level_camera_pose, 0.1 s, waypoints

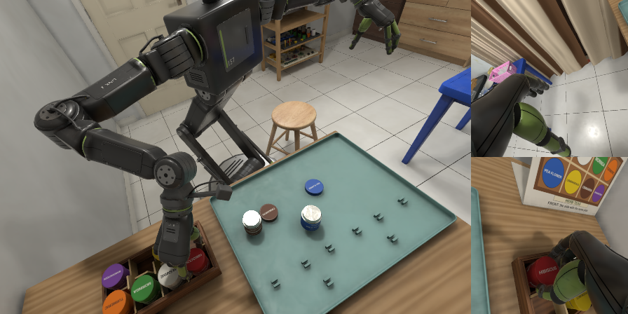R -180 501 163, 1 100 0, -26 1 -97, 30, tips 14 16 124, 15 77 126, 6 45 63, -11 43 56, -22 41 51. L 401 361 764, 0 100 0, -78 0 63, 96, tips 15 12 123, 21 -106 124, 4 -106 125, -13 -107 122, -28 -104 102. Base. Camera 570, -12 73 68, 99 17 0
R455625291501600500474501403030t500500500i500500500m500500500r500500500l500500500 L600590441500600500422500563096t500500500i500500500m500500500r500500500l500500500 B500500500

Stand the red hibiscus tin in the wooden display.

R455626291501600500473501404015t501506499i501493499m500499500r500500501l501499501 L601590441
